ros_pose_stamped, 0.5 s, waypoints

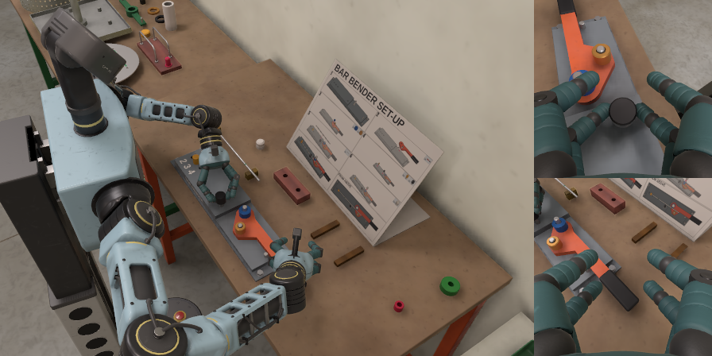R 407 -263 164, 43 70 -57, 85 -53 0, 47, tips 19 -32 131, 19 31 131, -19 30 131, -19 -31 131. L 316 29 83, -12 -80 -58, -99 15 0, 45, tips 19 31 131, 19 -31 131, -19 -19 130, -19 20 130. Base. Camera 84 -869 1145, 26 63 -73, 93 -38 0
right_pose: {position: {x: 0.4068, y: -0.2634, z: 0.1638}, orientation: {x: -0.774, y: -0.431, z: -0.404, w: 0.227}}
right_gripper: {position: 0.0469}
right_thumb: {thumb_x: 0.0186, thumb_y: -0.0317, thumb_z: 0.1313}
right_index: {index_x: 0.0186, index_y: 0.0313, index_z: 0.1312}
right_middle: {middle_x: -0.0186, middle_y: 0.0302, middle_z: 0.1305}
right_ring: {ring_x: -0.0186, ring_y: -0.0306, ring_z: 0.1306}
left_pose: {position: {x: 0.3161, y: 0.0286, z: 0.0831}, orientation: {x: 0.581, y: -0.674, z: 0.299, w: 0.345}}
left_gripper: {position: 0.0452}
left_thumb: {thumb_x: 0.0185, thumb_y: 0.0307, thumb_z: 0.1314}
left_index: {index_x: 0.0186, index_y: -0.0307, index_z: 0.1312}
left_middle: {middle_x: -0.0186, middle_y: -0.0195, middle_z: 0.1303}
left_ring: {ring_x: -0.0186, ring_y: 0.0196, ring_z: 0.1300}
base: {forward: 0.0000, left: 0.0000, turn_left: 0.000}

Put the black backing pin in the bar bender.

right_pose: {position: {x: 0.4066, y: -0.2634, z: 0.1638}, orientation: {x: -0.774, y: -0.431, z: -0.404, w: 0.227}}
right_gripper: {position: 0.0467}
right_thumb: {thumb_x: 0.0186, thumb_y: -0.0315, thumb_z: 0.1313}
right_index: {index_x: 0.0186, index_y: 0.0316, index_z: 0.1311}
right_middle: {middle_x: -0.0186, middle_y: 0.0301, middle_z: 0.1305}
right_ring: {ring_x: -0.0186, ring_y: -0.0305, ring_z: 0.1306}
left_pose: {position: {x: 0.3167, y: 0.0288, z: 0.0693}, orientation: {x: 0.582, y: -0.673, z: 0.298, w: 0.346}}
left_gripper: {position: 0.0450}
left_thumb: {thumb_x: 0.0185, thumb_y: 0.0310, thumb_z: 0.1314}
left_middle: {middle_x: -0.0186, middle_y: -0.0020, middle_z: 0.1233}
left_ring: {ring_x: -0.0186, ring_y: 0.0020, ring_z: 0.1229}
